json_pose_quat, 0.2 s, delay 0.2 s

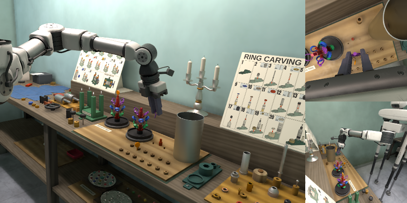R 743 -195 168, 25 -11 -96, -25 -97 5, 23. Camera -34 -705 461, 80 54 -27, 58 -81 7
{"arm": {"position": [0.743, -0.195, 0.168], "rotation": [0.040, 0.983, -0.122, 0.133], "gripper": 0.023}}

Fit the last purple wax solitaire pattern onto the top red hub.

{"arm": {"position": [0.807, -0.124, 0.178], "rotation": [0.008, 0.996, -0.073, 0.048], "gripper": 0.022}}
